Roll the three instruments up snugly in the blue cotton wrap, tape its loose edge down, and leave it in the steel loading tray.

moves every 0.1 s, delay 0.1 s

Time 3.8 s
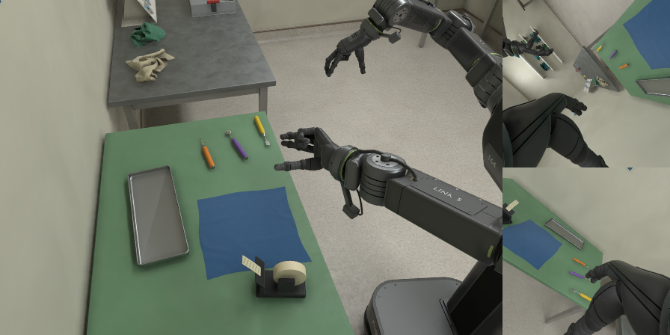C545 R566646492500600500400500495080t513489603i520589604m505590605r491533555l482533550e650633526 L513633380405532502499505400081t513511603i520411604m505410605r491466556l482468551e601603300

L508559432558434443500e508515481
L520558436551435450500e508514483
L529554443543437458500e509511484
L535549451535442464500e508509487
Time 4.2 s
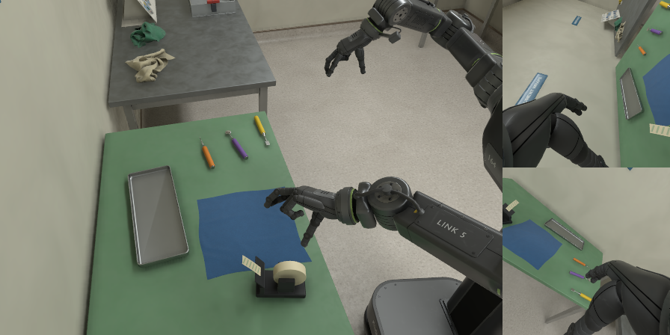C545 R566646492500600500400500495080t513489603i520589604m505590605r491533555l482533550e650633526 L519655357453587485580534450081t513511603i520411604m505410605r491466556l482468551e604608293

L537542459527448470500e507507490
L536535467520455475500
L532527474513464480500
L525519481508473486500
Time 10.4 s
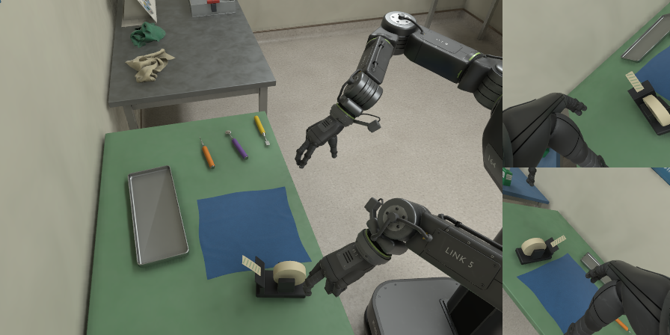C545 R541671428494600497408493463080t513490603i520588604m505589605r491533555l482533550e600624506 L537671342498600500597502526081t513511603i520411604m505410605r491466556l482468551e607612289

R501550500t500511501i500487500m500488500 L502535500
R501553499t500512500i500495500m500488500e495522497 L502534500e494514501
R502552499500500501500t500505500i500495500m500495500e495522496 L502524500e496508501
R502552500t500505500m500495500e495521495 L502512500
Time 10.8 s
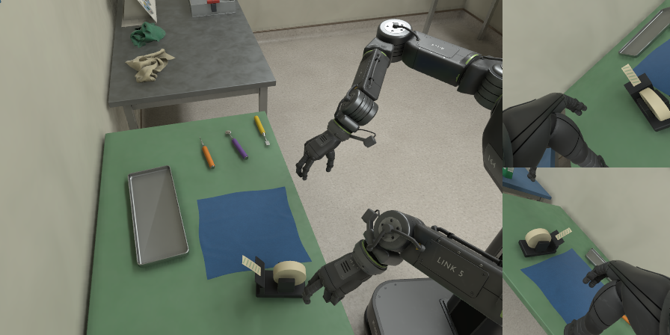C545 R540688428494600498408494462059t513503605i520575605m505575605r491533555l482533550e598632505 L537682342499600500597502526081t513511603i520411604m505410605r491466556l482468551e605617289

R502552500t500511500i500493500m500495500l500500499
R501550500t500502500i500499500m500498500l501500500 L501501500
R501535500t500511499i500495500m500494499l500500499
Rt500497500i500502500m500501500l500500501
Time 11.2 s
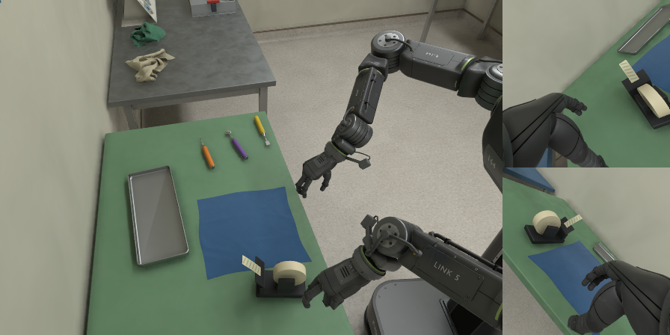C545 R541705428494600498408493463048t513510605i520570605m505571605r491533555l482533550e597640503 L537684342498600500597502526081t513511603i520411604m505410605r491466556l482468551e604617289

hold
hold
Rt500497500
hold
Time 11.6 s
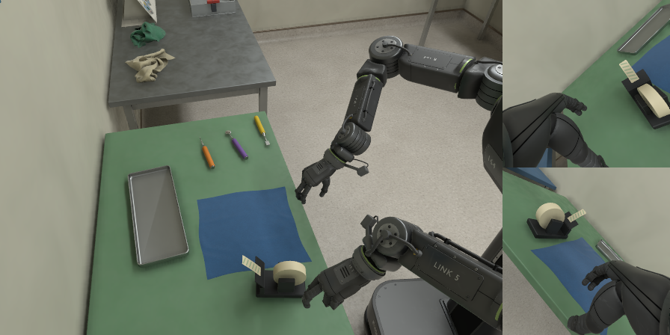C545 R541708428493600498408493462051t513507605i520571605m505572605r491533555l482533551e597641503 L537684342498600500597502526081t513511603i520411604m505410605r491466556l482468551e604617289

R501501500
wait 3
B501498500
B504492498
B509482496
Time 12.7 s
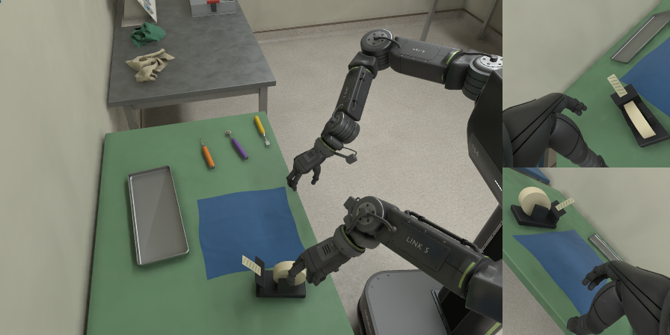C545 R533708446493600498407493465051t513507605i520571605m505572605r491533555l482533551e591641519 L528684360498600500597502523081t513511603i520411604m505410605r491466556l482468551e594617306

B527443487
L501500501 B529439486
B530436486
B531435485
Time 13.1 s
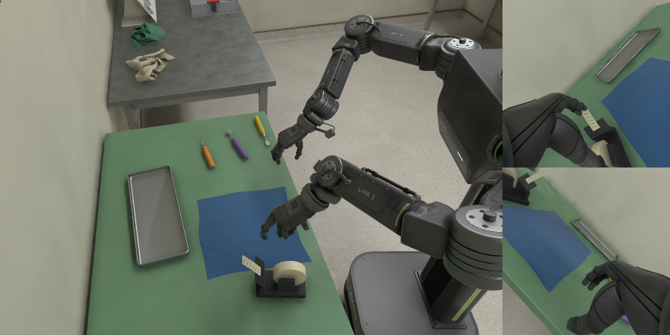C545 R523708476493600498405493469051t513507605i520571605m505572605r491533555l482533551e583641547 L514684390498600500598502520081t513511603i520411604m505410605r491466556l482468551e577617334

B530436485
R501500500 B529439486
B527443487
B525448488
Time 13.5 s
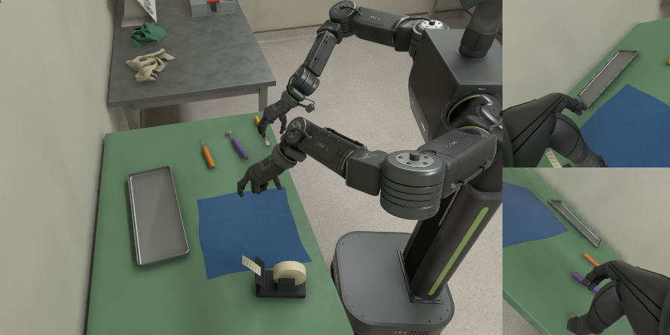C545 R513708508493600498404493472051t513507605i520571605m505572605r491533555l482533551e576641575 L501684422498600500599502516081t513511603i520411604m505410605r491466556l482468551e562617362

B522454489
B518462491
B514471493
B510481496
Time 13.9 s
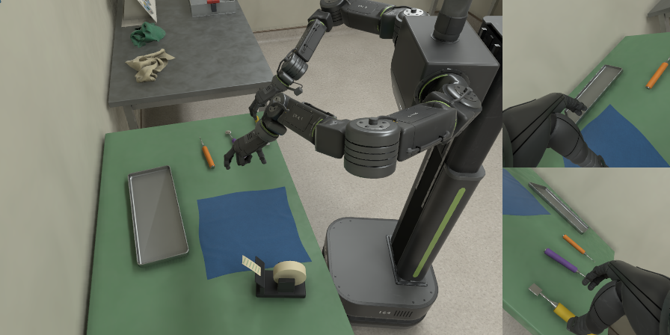C545 R507708528493600498403493475051t513507605i520571605m505572605r491533555l482533551e573641594 L493684443498600499599502513081t513511603i520411604m505410605r491466556l482468551e552617381

B505490498
hold
hold
hold
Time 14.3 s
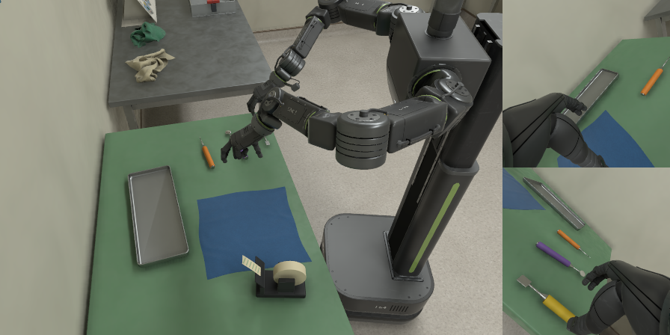C545 R507707531493600498403493475051t513507605i520571605m505572605r491533555l482533551e572641597 L492684445498600500599502513081t513511603i520411604m505410605r491466556l482468551e551617384

hold
hold
hold
hold
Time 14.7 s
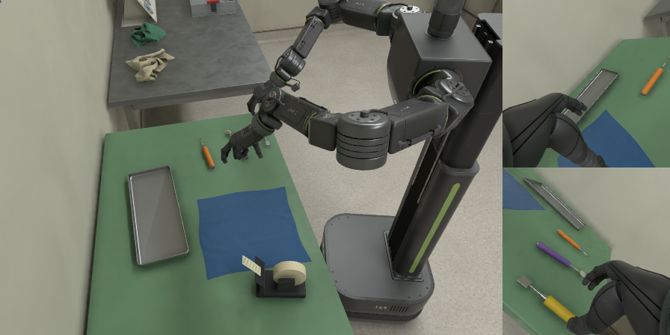C545 R506708531493600498403493475051t513507605i520571605m505572605r491533555l482533551e572641597 L492684445498600500599502513081t513511603i520411604m505410605r491466556l482468551e551617384

L501518500
L499535501
L499549501
L499551501e489525510
L500552500e490524510
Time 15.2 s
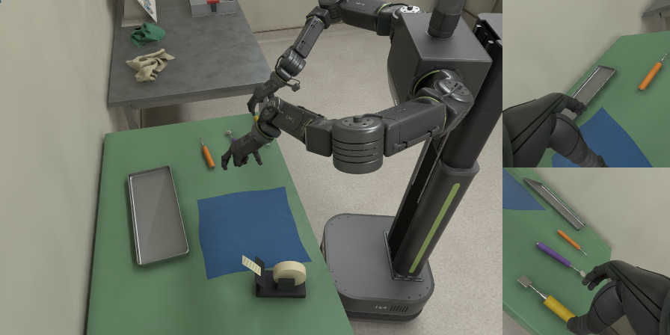C545 R506708531493600499403493475051t513507605i520571605m505572605r491533555l482533551e572641597 L491695445499600500599501513081t513511603i520411604m505410605r491466556l482468551e548624386

L500551501e490525512
L499550501e491526511
L499548501e493527511
L500540500e495523509
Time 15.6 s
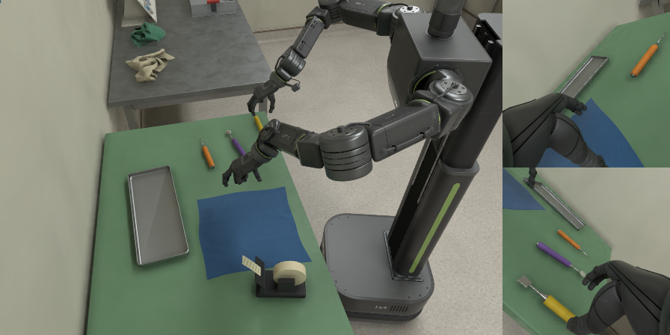C545 R506708531493600499403493475051t513507605i520571605m505572605r491533555l482533551e572641597 L490713446499600500599501513081t513511603i520411604m505410605r491466556l482468551e545633390

L501532500e496518508
L501523500
L501518500
L501511500
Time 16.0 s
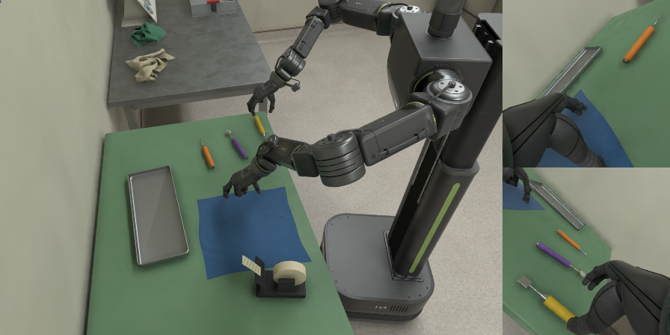C545 R507708531493600499403493475051t513507605i520571605m505572605r491533555l482533551e572641597 L490724446498600500599502513081t513511603i520411604m505410605r491466556l482468551e543639393

hold
hold
hold
L501501500
L500502500
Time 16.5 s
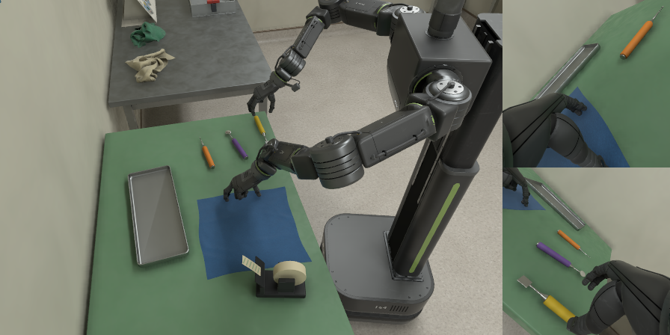C545 R506708531493600498403493475051t513507605i520571605m505572605r491533555l482533551e572641597 L490726446498600500599502513081t513511603i520411604m505410605r491466556l482468551e543640393

hold
L501502500
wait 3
L500502504
L499502509
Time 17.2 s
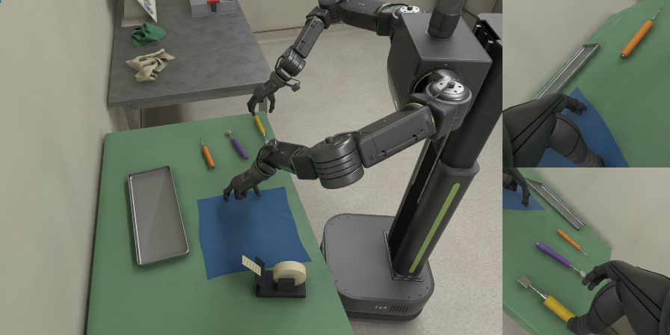C545 R507708531493600498403493475051t513507605i520571605m505572605r491533555l482533551e572641597 L490726446498600500599502513081t513511603i520411604m505410605r491466556l482468551e543640393

L498502516
L497502520
L497502524
L497502525e490503523
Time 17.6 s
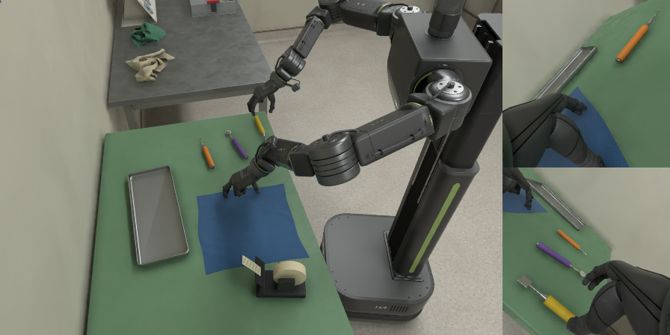C545 R507708531493600499403493475051t513507605i520571605m505572605r491533555l482533551e572641597 L489726451498600500599502513081t512511603i520411604m505410605r491466556l482468551e541641398

L497502526
L496502526t501499500
L497502524t502499500
L497502522
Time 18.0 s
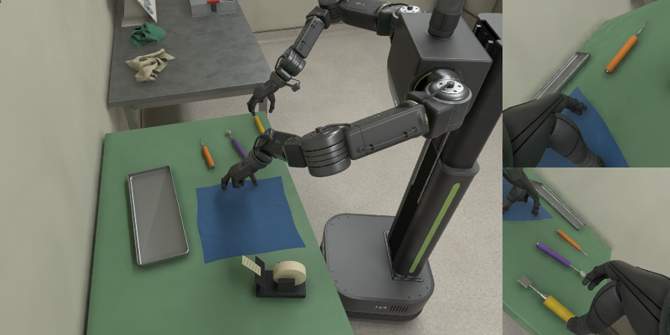C545 R507708531493600499403493475051t513507605i520571605m505572605r491533555l482533551e572641597 L488726460498600500599502513081t512511603i520411604m505410605r491466556l482468551e538642405

L498502516m501501501
L499501511
L500497506
L500491503
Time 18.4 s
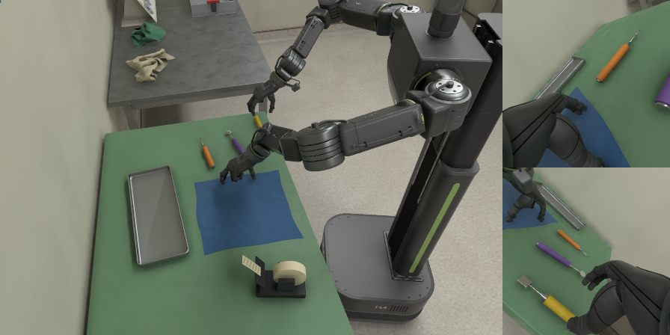C545 R507708531493600498403493475051t513507605i520571605m505572605r491533555l482533551e572641597 L487726465498600500599502513081t513510603i520411604m505409605r491466556l482468551e537643409

L499482502m500502500e499488498
L498477502t499501500m500500499e499484498
L499481502e499486499
hold
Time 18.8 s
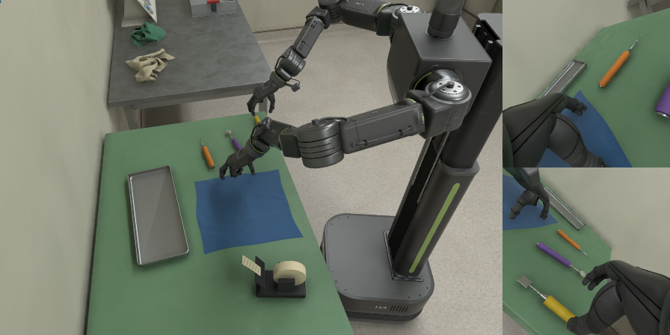C545 R506708531493600498403493475051t513507605i520571605m505572605r491533555l482533551e572641597 L486720466498600500599502513081t513511603i520411604m506411605r491466556l482468551e537638408

hold
hold
hold
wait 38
L490489509500497500500t500492501i500505501m499504500
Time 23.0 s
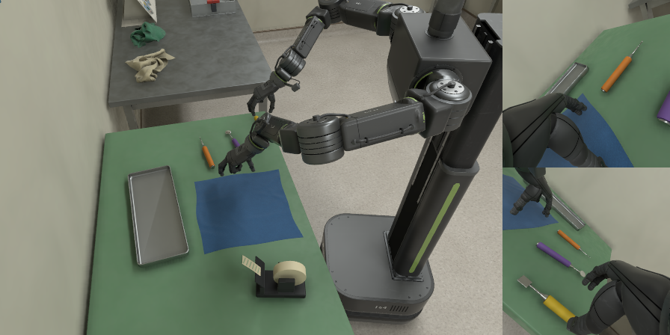C545 R506708531493600498403493475051t513507605i520571605m505572605r491533555l482533551e572641597 L486719466498600500599502513081t513511603i520411604m506410605r491466556l482468551e537638408

L480479520500494501500t500487501i500511501m499509500
L470476530500491502500t500484501i500514501m500513501
L466482535499491502500t500492500i500511500m500513500
L464490537499490503500t500494500i500504500m500505500
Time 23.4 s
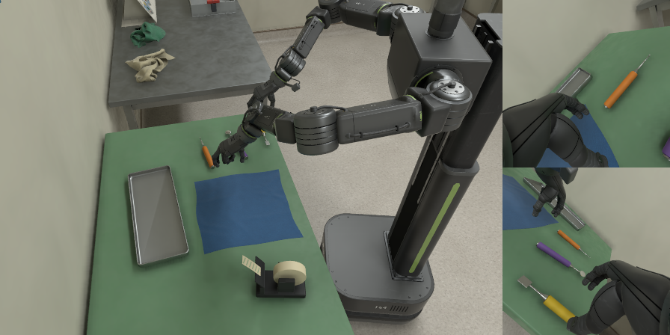C545 R506708531493600499403493475051t513507605i520571605m505572605r491533555l482533551e572641597 L477712474497600499598503521059t513496604i520426606m505424605r491466556l482468551e534637419

L463495538499490503500i500503500m500505500e498512561
L463497538500489503500t500490500i500503500r500500499l501499499e503515567
L464496536500490504500t500499500i500501500m500502500e509521568
L476497525500493503500m500501500e509517551
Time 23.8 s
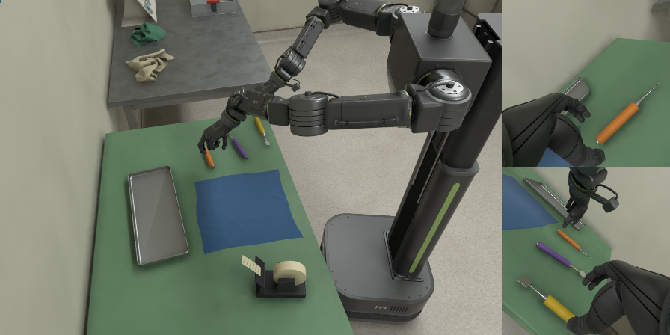C545 R506708531493600499403493475051t513507605i520571605m505572605r491533555l482533551e572641597 L463710487495600498594505533048t513489604i520429606m505428605r492466555l482467550e534642441

L489499512t500504500
hold
hold
hold
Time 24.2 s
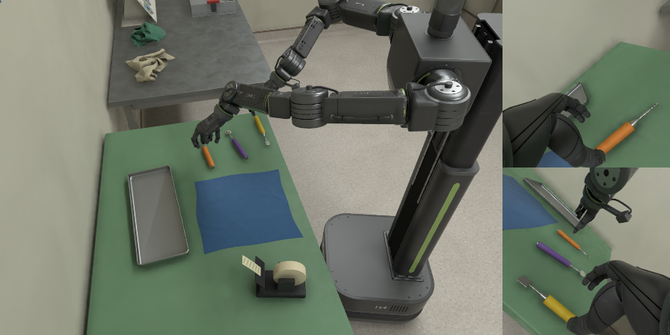C545 R507708531493600498403493475051t513507605i520571605m505572605r491533555l482533551e572641597 L460710491494600498593507536052t513493604i520428606m505428605r492466555l482467550e536644448

hold
hold
R499510501 L500511502
R498519503500499500500 L500521503e508521513
R497527505 L500527504e510527517
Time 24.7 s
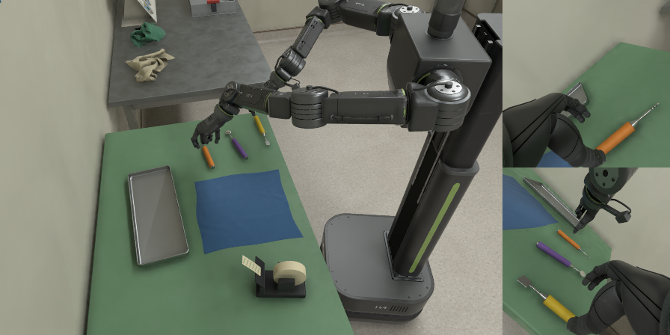C545 R506709531493600498403493475051t513507605i520571605m505572605r491533555l482533551e572642596 L460711491494600497593507536052t513493604i520428606m505428605r492466555l482467550e536647450

R497526505 L500526503e511526516
R499525504 L500524501e512523517
R500522502 L501522500e512520516
R501520501 L501520500e513517517
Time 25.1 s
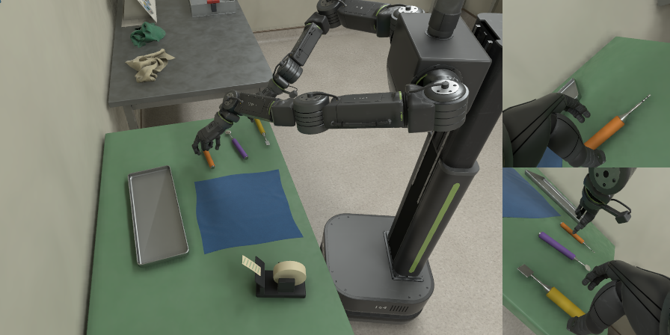C545 R505718533493600498404493475051t513507605i520571605m505572605r491533555l482533551e571646595 L459720492494600498593507536052t513493604i520428606m505428605r492466555l482467550e540655455

R500518500 L501518499e513514518
R500516499 L502513500e509509513
R501515499 Le505504506
hold
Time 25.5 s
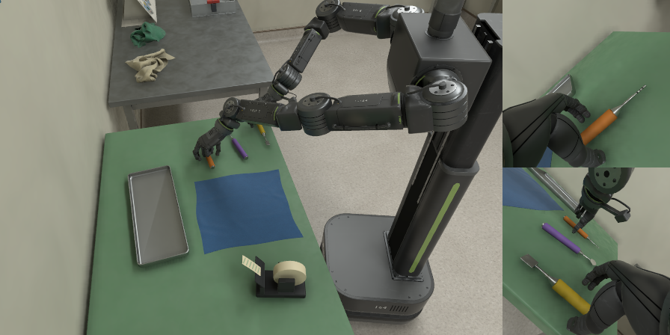C545 R505724533493600498404493475051t513507605i520571605m505572605r491533555l482533551e571650594 L460725492494600498593507536052t512493604i520428606m505428605r492466555l482467550e543659460

hold
R500503500
hold
Lt500502500
R501503500
hold
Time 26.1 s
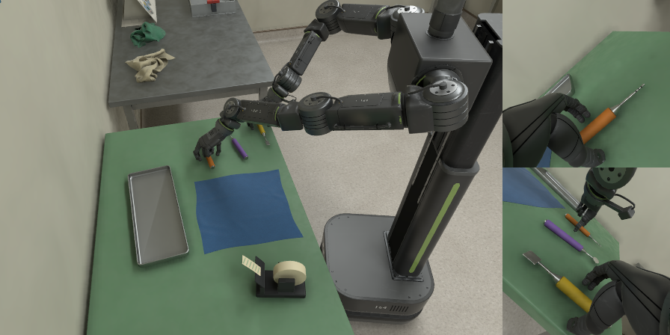C545 R505725533493600498404493475052t512507604i520571605m505572605r491533555l482533551e571650594 L460725492494600498593507536051t513492604i520428606m505428605r492466555l482467550e543659460

Rt500503500i500497500m500497500 L500502499t500497501i500502500m500503500
R501500500t500505500i500495500m500495500 L500499499t500495500i500504500m500505500
R500497500t500505500i500495500m500495500 L500497499i500504500m500505500
Rt500505500i500495500m500495500 L500496499i500504500m500505500
Rt500505500i500495500m500495500 L501497499t500496500i500505500m500505500
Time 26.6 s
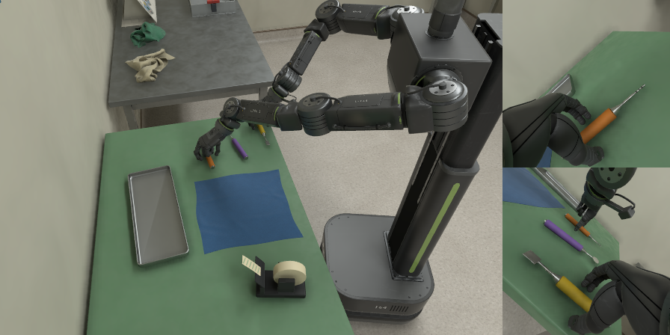C545 R505725533494600498404493475042t512511604i520566605m505566605r491533555l482533551e571650594 L459725492494600498593507536042t513488604i520432606m505434605r492466555l482467550e543659459

Rt500504500i500495500m500495500 Lt500496500i500505500m500505500
Rt500504500i500495500m500495500 Lt500496500i500505500m500505500
Rt500504500i500495500m500495500 Lt500496500i500506500m500505500
R501501500t500504500i500495500m500495500 L501501499t500496500i500506500m500505500
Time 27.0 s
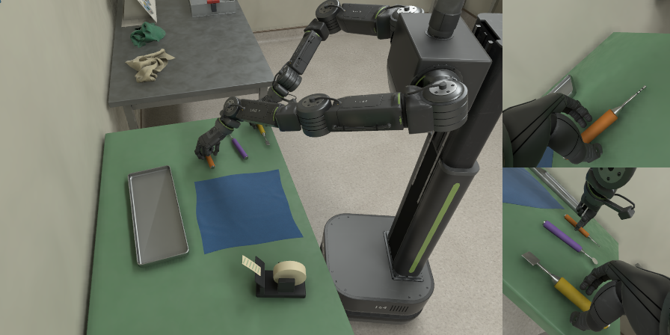C545 R505725533493600498404493475031t513516604i520559605m505560605r491533555l482533551e571650594 L460724492493600497593507536031t513483604i520439606m505440605r492466555l482467550e542658458

Rt500504500i500495500m500495500 Lt500496500i500506500m500505500
Rt500504500i500495500m500495500 Lt500496500i500506500m500505500
R501501499t500505500i500495500m500495500 Lt500496500i500506500m500505500
Rt500505500i500494500m500495500 Lt500496500i500506500m500505500
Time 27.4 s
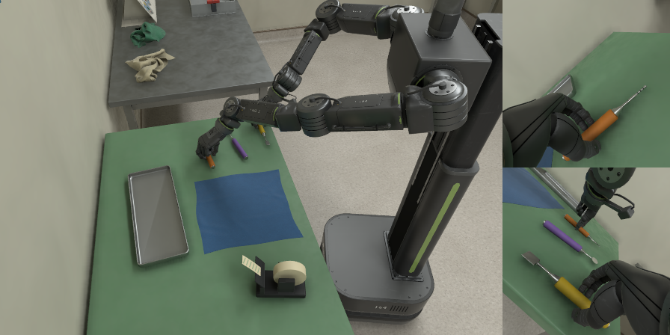C545 R505725533493600498404493475021t513520605i520554606m505554605r491533555l482533551e571650594 L460725492493600497593507536021t513479604i520446606m505446605r492466555l482467550e542658458

Rt500505500i500494500m500495500 Lt500496500i500506500m500505500
Rt500502500i500494500m500494500 Lt500496500i500507500m500506500
Rt500503499i500498499m500499499l500500499 Lt500498499i500502499m500501499
Rt501508498i499497498m500498498r500501499 Lt500493498i499503498m500502498
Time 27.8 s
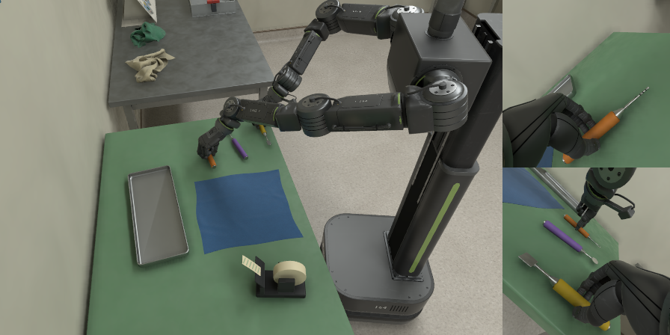C545 R505725533493600498404493475015t512522605i520549606m505550606r491533555l482533550e571650594 L460724492493600498593507536015t513478605i520451606m505450606r492466555l482467550e542658458

Rt501514496i499496497m500496497r500500497l501500498 Lt501487496i499505497m500504497r500500498l500500498
Rt501514496i499494498 Lt501486497i499506498m500505498
Rm500494498r500500498l501501498 Lt501487497r500500497l500500498
Rt501512497r500500498l501500498 Lt501488497l501500498
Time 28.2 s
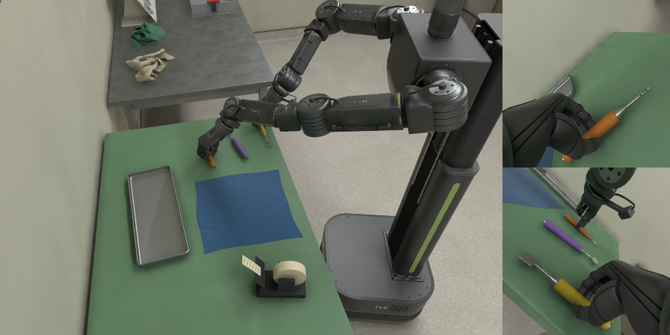C545 R505725533493600498404493475013t513524604i520550605m506550605r492534553l482533548e571650594 L460725492493600497593507536014t513476604i520450606m506450605r492466553l482467548e542658458

Rr500500498 Li498507498m499506498r500500498
Rr500500498l500500498 Lr500500498l500500498
hold
Rr500500498l500500498 Lr500500498l500500498
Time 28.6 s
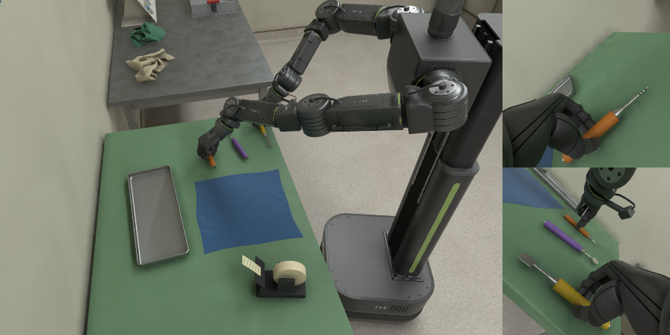C545 R505725533493600498404493475013t513524604i520550605m506550605r492534550l482533546e571650594 L460725492493600497593507536014t513476604i519450606m505450605r492467551l482467545e542658458

hold
hold
R501490499r500501498l500501499 L502488499r500499498l500499499
R500479498 L503476496500501500500
R496468490500502500500 L507466486500504500500
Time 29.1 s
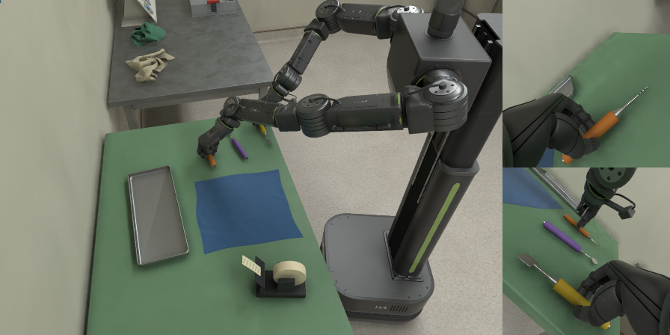C545 R505722533493600498404493475013t513524604i520550605m506550605r492534548l482534544e571648595 L460721492493600497593507535014t513476604i519450606m505450606r492466548l482466544e540657454

R491466480500506500500e485484491 L514463473500507499500
R485472466500510499500t502513497r500501499l500501499 L521464460500510499500
R480480456500513499500 L526466452501512498500
R477490449500515499500 L528469448501513498500
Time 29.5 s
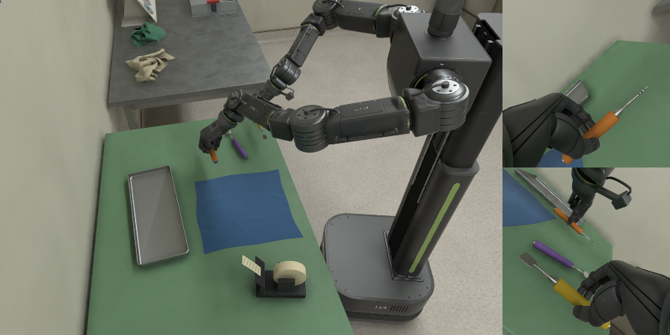C545 R500712523494600499401494484013t513524605i520550605m506550605r492535547l482535543e564645589 L466709481493600498596507526014t513476604i519450606m505450606r492466548l482466543e535650427

R476494446500516500500 L528469447500513497500e509477423
R476496446500517500500 L529470447500513497500
R477495450500516500500e468505442 L529470447500513497500
R484495465500511500500 L529471447500514497500
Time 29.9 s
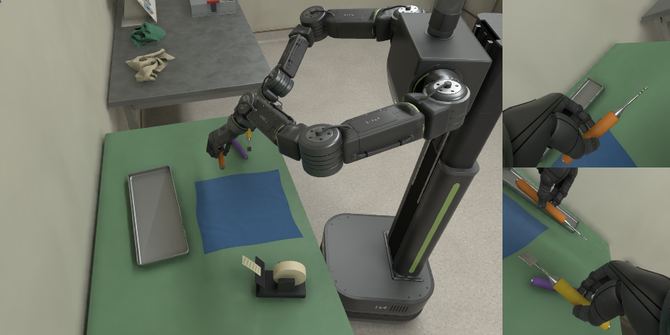C545 R492710505495600500400495504013t513524605i520550606m506550605r492535547l482535543e551648570 L475698463495600499599505511014t513476604i519450606m505450606r492466548l482466543e540643401

R492497482 L528471447500514498500
L528470448500514498500
L529470449500513498500
L529470449500513498500
